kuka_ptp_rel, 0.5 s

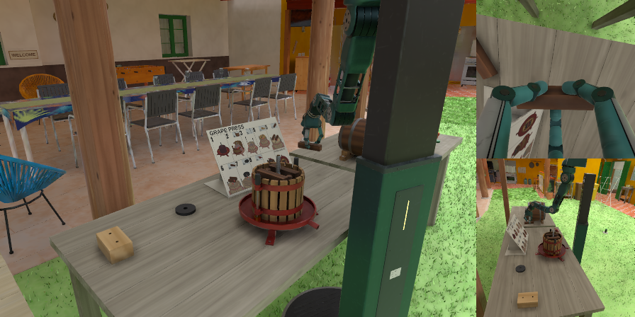R joints 22 15 83 14 -58 152, 520 -165 136, 5 -8 -100, -100 -1 -5, 32, tips 0 -23 152, 17 10 152, -27 15 153. Torso joints 806. Base. Camera -746 808 619, 86 -39 -34, -42 -91 -1

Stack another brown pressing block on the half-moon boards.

PTP_REL {A1 0.15, A2 -0.92, A3 1.92, A4 0.08, A5 -0.67, A6 0.04}
GRIP(17.7)
SET_base({forward -29.2, left -0.8, turn_left 3.34})
